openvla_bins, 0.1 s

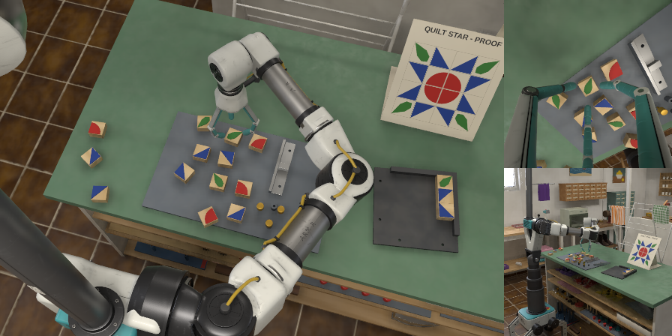R -51 -108 1429, 0 41 91, 14 90 -40, 55, tips 0 -34 199, 30 17 200, -29 16 199. Base. Camera 1333, 0 -41 -91

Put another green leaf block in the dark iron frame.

129 131 134 128 128 128 80 128 128 128 128 128 128 128 128 128 128 128 128
